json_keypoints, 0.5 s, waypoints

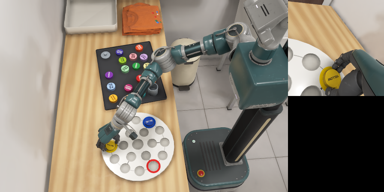R 643 85 31, 0 0 -100, 92 39 0, 45, tips 16 17 124, 24 77 126, 6 76 125, -10 43 56, -22 42 51. Base. Camera 532 599 1232, -5 -54 -84, -99 11 -1
{"arm": {"points": [643.5, 84.8, 151.2, 613.4, 72.5, 31.2, 673.2, 97.5, 31.2], "thumb": [16.0, 16.6, 124.5], "index": [23.6, 76.7, 125.5], "middle": [6.1, 76.0, 125.3], "ring": [-10.1, 42.7, 55.9], "little": [-22.1, 41.5, 50.8]}, "base": [0.0, 0.0, 0.000]}

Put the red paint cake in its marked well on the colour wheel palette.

{"arm": {"points": [614.7, 25.2, 193.6, 583.4, 11.6, 73.5, 647.2, 37.6, 73.7], "thumb": [15.0, 14.9, 124.5], "index": [23.5, 79.2, 125.5], "middle": [6.1, 78.1, 125.2], "ring": [-10.0, 40.6, 63.6], "little": [-21.1, 39.2, 57.4]}}
